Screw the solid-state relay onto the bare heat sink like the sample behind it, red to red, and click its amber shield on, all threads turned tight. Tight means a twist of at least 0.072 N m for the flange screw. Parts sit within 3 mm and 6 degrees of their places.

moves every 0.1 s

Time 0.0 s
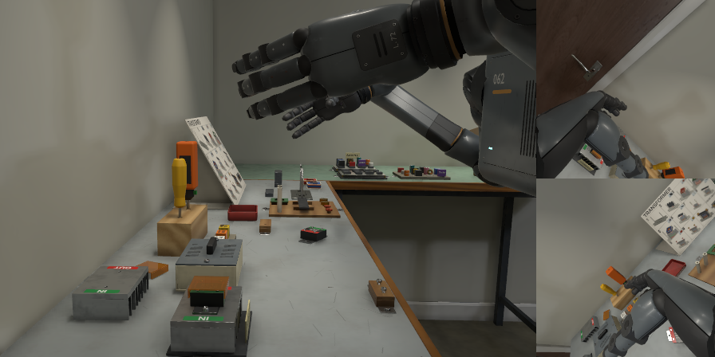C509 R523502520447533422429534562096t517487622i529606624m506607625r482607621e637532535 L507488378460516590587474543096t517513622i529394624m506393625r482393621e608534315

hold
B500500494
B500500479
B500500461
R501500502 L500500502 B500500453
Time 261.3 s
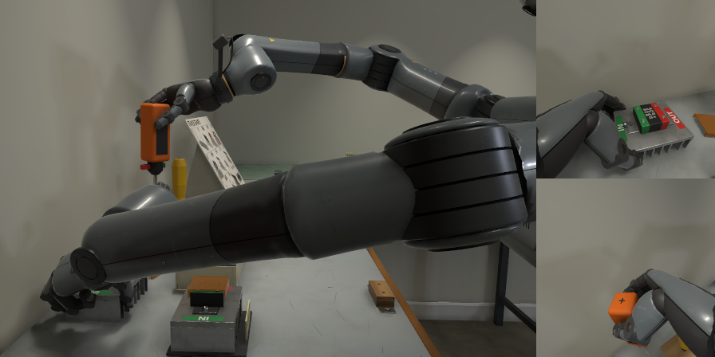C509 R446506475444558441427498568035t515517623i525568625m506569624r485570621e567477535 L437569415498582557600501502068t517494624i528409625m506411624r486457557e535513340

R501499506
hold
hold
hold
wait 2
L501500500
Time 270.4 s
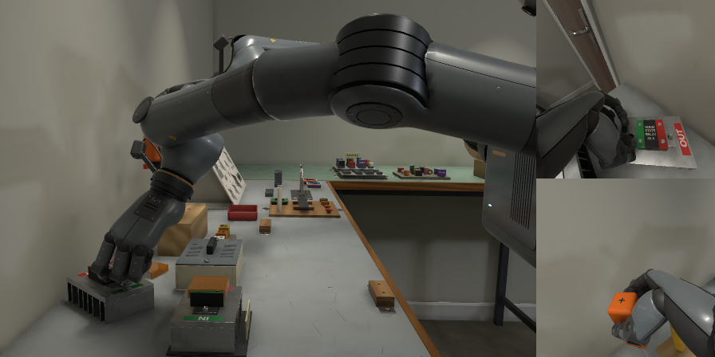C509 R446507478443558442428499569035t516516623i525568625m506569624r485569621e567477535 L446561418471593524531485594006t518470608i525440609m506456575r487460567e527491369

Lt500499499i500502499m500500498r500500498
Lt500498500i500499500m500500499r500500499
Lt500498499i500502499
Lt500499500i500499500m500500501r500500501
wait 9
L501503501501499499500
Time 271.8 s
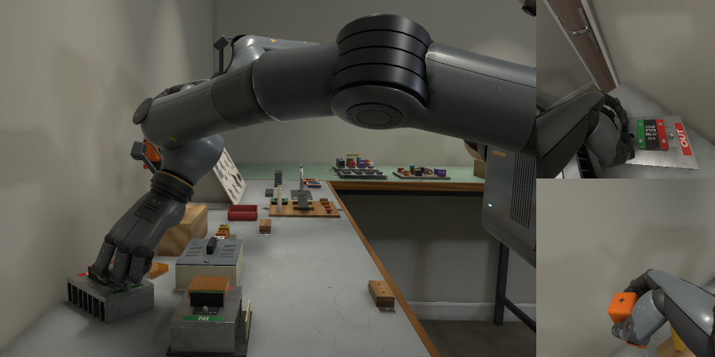C509 R446507478443558442428499569035t516516623i525568625m506569624r485569621e567477535 L446561418471593524531485594004t518468607i525440608m506456575r487460567e527491369

L501506501
L501506501
L501505500
L501505499
L501504499
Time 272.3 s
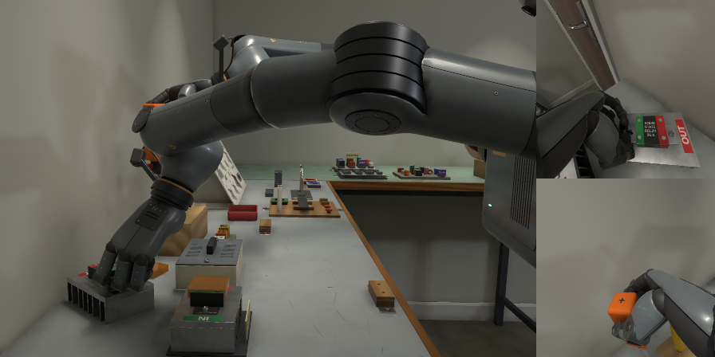C509 R446507478443558442428499569035t516516623i525568625m506569624r485569621e567477535 L446564418472593525530484594004t518468607i525440608m506456575r487460567e527493369

L501503500
L501502500
hold
hold
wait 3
L501500499500497500500
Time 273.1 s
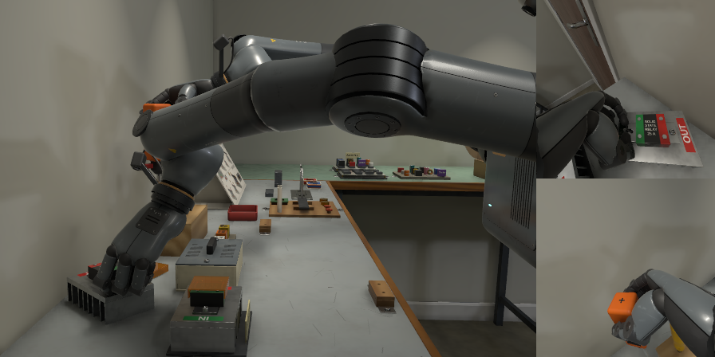C509 R446507478443558442428499569035t516516623i525568625m506569624r485569621e567477535 L446565418472593524530484594004t518468607i525440608m506456575r487460567e527493369

L501500499500495500500
L502500499500495500500
L502500499500496500500
L501500499500497500500
L501500500i500500501
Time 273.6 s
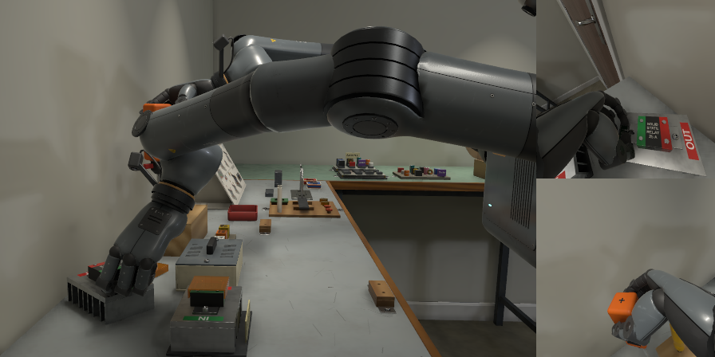C509 R446507478443558442428499569035t516516623i525568625m506569624r485569621e567477535 L447565417470593522522484596004t518468607i525440608m506456575r487460567e527494371

hold
hold
hold
Li500499500
hold
hold
Li500499501
L500501500
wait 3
Lt500495500i500505500
hold
hold
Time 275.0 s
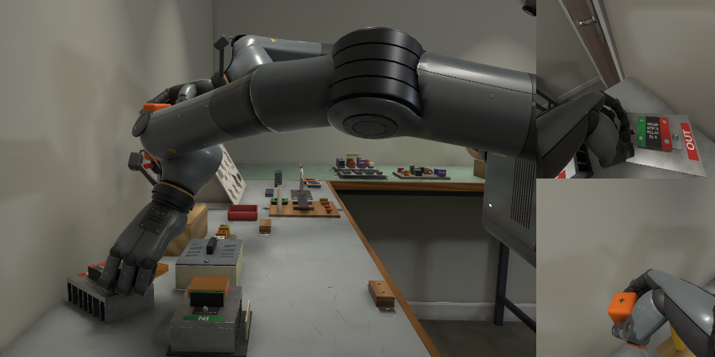C509 R446507478443558442428499569035t516516623i525568625m506569624r485569621e567477535 L447565417470593522522484596000t518465607i525443609m506456575r487460567e526494371

Lt500497500i500505500
Lt500501500i500501500
Lt500500499i500501499m500500498r500500498
Lt500498499i500502499m500500497r500500497
hold
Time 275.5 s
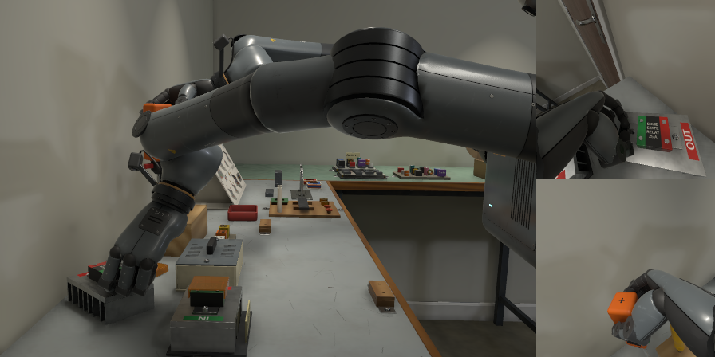C509 R446507478443558442428499569035t516516623i525568625m506569624r485569621e567477535 L447565417470593522522484596000t517464607i525445608m506456573r487460565e526494371

Lm500500497r500500497
hold
Lm500500497r500499498
hold
L500499500
L501499499
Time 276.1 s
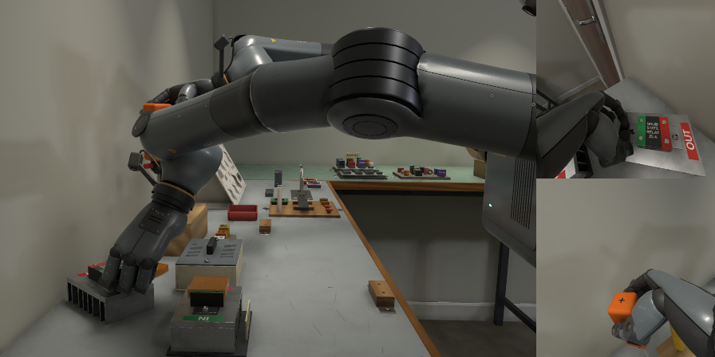C509 R446507478443558442428499569035t516516623i525568625m506569624r485569621e567477535 L447565417470593522522484596000t517464607i525445609m506456569r487459562e526494371

L503499497
L504499496
L504499496
L503499497
L502500499
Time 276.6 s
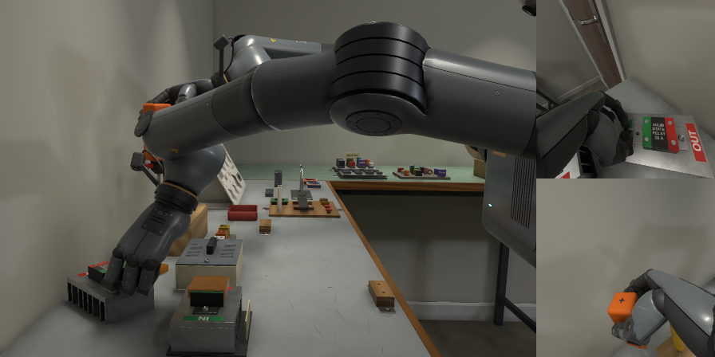C509 R446507478443558442428499569035t516516623i525568625m506569624r485569621e567477535 L448565416470593522522484596000t517464607i525445609m506456569r487459562e527493369

L501501500
hold
hold
hold
hold
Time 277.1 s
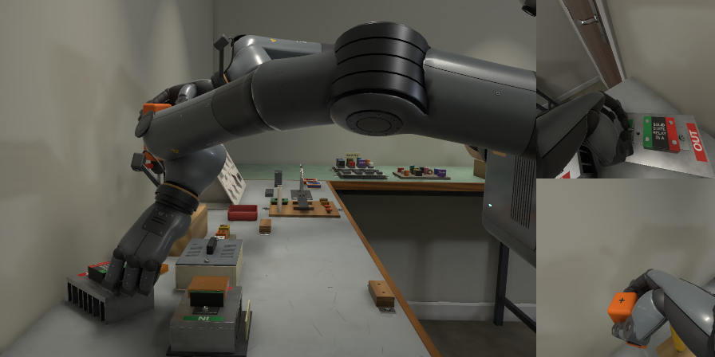C509 R446507478443558442428499569035t516516623i525568625m506569624r485569621e567477535 L448565416470593522522484596000t517464607i525445609m506456569r487459562e527493369

hold
hold
hold
L500501500
hold
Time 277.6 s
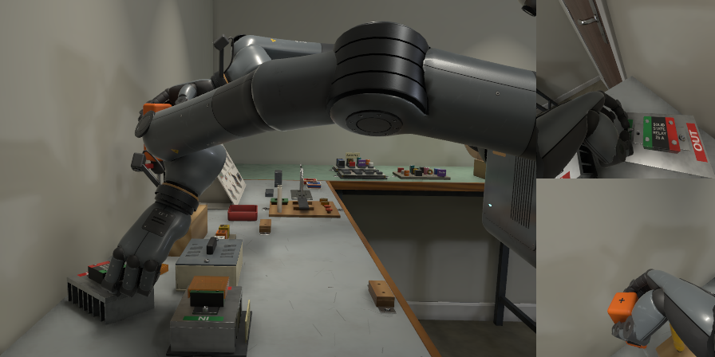C509 R446507478443558442428499569035t516516623i525568625m506569624r485569621e567477535 L448565416470593522522484596000t517464607i525445609m506456569r487459562e527493369

hold
L501501499
hold
hold
hold
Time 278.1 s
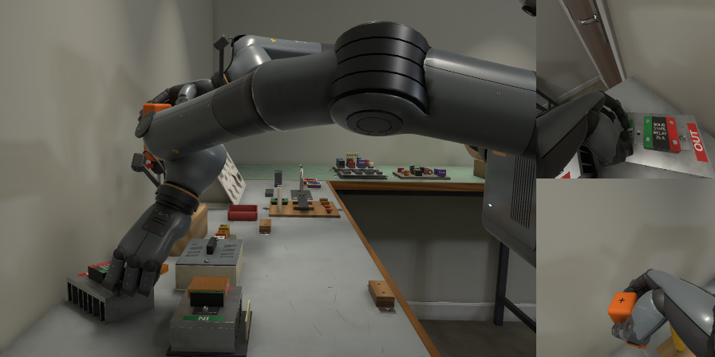C509 R446507478443558442428499569035t516516623i525568625m506569624r485569621e567477535 L448565416470593522522484596000t517464607i525446609m506456569r487459562e527493369

Lt500499500i500501500
Lt500501500i500499500
Rt506540488r499495499 Lt500502500i500498500
Lt500503500i500497500
Lt500503500i500497500
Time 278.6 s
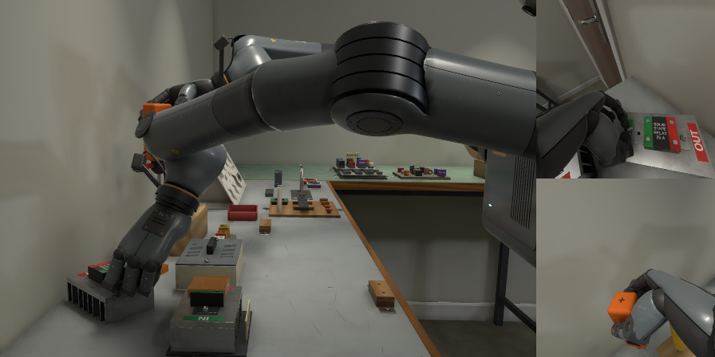C509 R446507478443558442428499569035t517516624i525568625m506569624r485569621e567477535 L448565416470593522522484596000t517466607i525444608m506456569r487459562e527493369

Lt500503500i500496500
Lt500503500i500497501
Li500497501
hold
Lt500499500
Rt504540488r499496499 Li500498501
Lt500498500
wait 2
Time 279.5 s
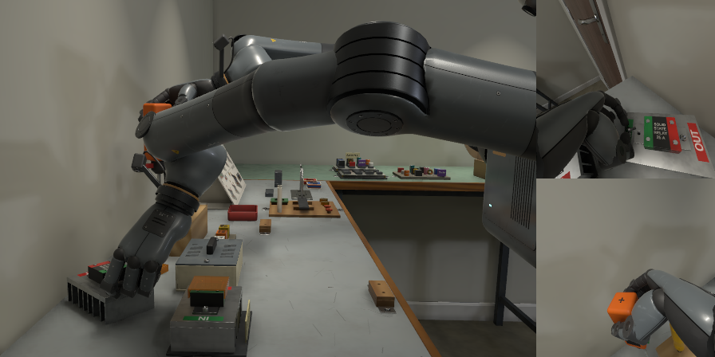C509 R446507478443558442428499569035t517516624i525568625m506568624r485569621e567477535 L448565416470593522522484596002t517467607i525441609m506456569r487459562e527493369

Li500499501
hold
Li500500502
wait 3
L499500501500495500500
L498500502500490500500
L498500503499488500500
L498500502499489500500i500499500
